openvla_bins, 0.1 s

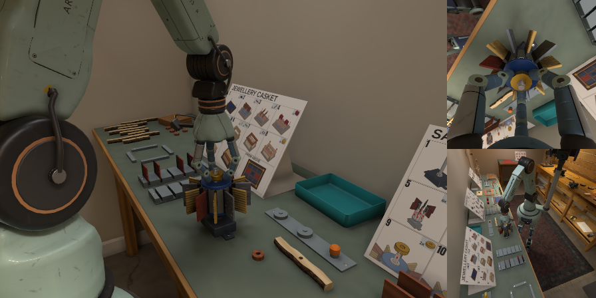R -18 57 748, 4 94 35, 72 -27 64, 29, tips 0 -23 146, 19 11 146, -20 11 146. Base. Camera 455, -3 -94 -34

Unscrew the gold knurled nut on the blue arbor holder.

128 128 128 127 88 113 25 128 128 128 128 128 128 128 128 128 128 128 128
